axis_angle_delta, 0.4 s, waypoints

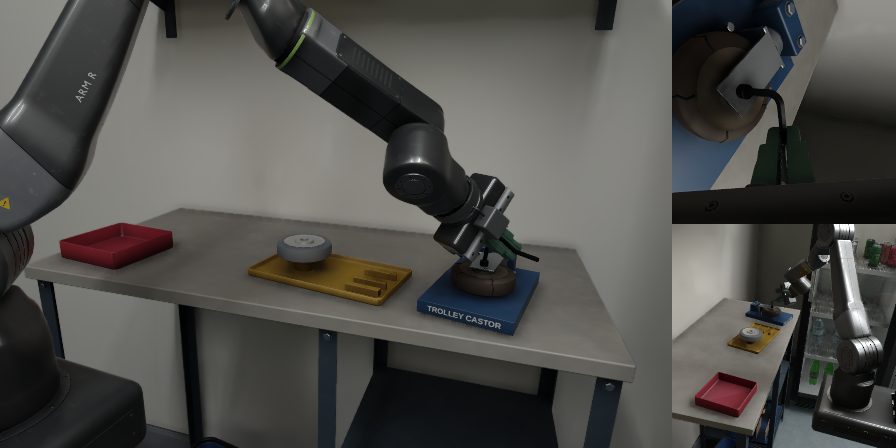R 494 -528 100, 60 -53 -60, 47 -38 80, 5. Base. Camera -221 -540 324, 89 36 -27, 38 -92 2

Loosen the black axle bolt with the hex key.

position: -0.2 0.1 -0.1; rotation: -0.63 -0.77 0.07 3.8; gripper: 0.0
base: 0.0 0.0 0.0
